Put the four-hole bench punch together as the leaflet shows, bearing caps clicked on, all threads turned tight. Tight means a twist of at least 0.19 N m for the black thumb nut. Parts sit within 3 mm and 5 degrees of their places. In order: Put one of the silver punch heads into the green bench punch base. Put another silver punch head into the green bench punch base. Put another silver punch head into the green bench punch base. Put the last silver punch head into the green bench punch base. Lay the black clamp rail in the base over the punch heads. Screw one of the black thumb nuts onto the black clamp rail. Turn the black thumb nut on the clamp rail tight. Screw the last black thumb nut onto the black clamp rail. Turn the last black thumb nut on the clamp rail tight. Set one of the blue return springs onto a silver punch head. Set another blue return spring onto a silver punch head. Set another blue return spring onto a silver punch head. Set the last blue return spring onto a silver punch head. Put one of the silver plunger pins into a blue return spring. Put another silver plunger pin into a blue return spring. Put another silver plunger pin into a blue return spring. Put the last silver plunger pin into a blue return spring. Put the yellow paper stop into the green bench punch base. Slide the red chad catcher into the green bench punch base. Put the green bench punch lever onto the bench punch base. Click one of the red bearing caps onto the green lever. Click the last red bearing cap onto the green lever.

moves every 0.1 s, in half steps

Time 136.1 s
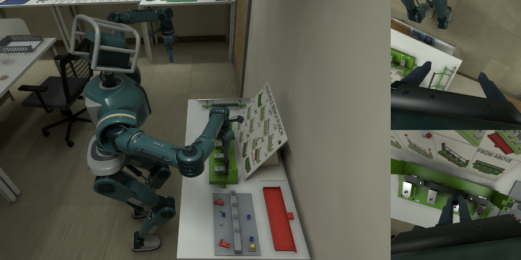C542 R523723470516598509548500412013e487663395 L457664578500600501482499598110e390624608

R474512599504500493500
R474514599504500493500
R474514599507500492500
R476512591505500494500
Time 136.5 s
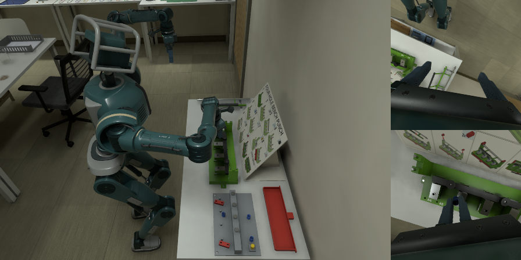C542 R517726492522597512548500412013e494665411 L457664578500600501482499598110e390624608

R481514573502500494500
R486514555502500494500
R491514532e505502528
R495512514
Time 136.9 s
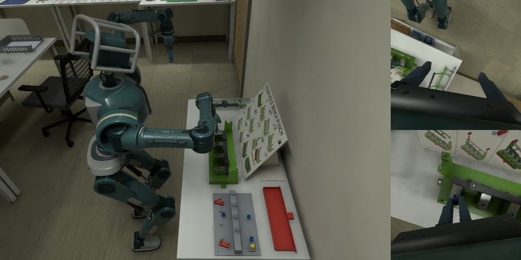C542 R514729504525596513548500412013e496667422 L457664579500600501482499598110e390624608

R500508506
R500508503
R500504500
hold
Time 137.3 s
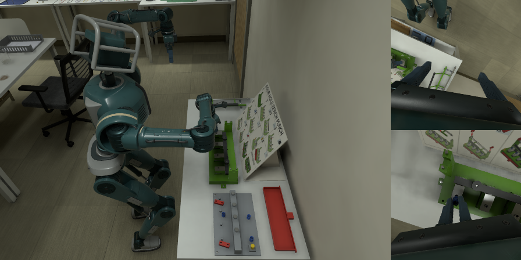C542 R514731505525596514548500412013e497667423 L457664579500600501482499598110e390624608

hold
R500500500
R500502500
R501506498501500498500
R501510498
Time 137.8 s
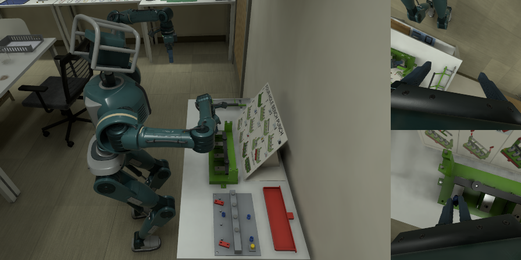C542 R514732505526596514548500412013e497668423 L457664579500600501482499598110e390624608

R503510500
R504506501
R506502502
R504502501494500510500
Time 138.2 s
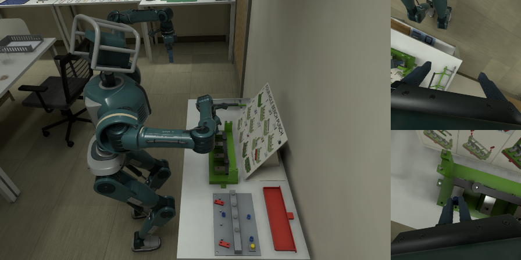C542 R515733505524596514548500412013e497668423 L457664578500600501482499598110e390624608

R503502503487500521500
R504502501485500526500
R503504500485500526500
R502504501490500518500
